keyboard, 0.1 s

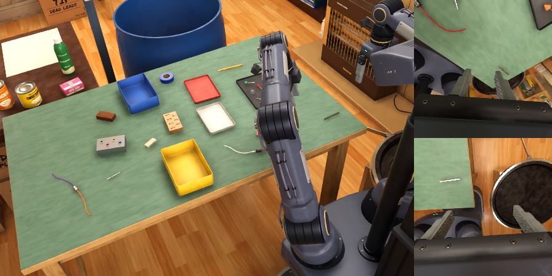R 487 838 1137, 0 100 0, 90 0 44, 110. L 215 869 1069, 33 94 1, 35 -14 93, 43. Base. Camera 1017, -6 69 72, 100 9 0

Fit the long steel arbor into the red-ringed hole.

L> d16 f13 w6 k1 q6 l3 x17
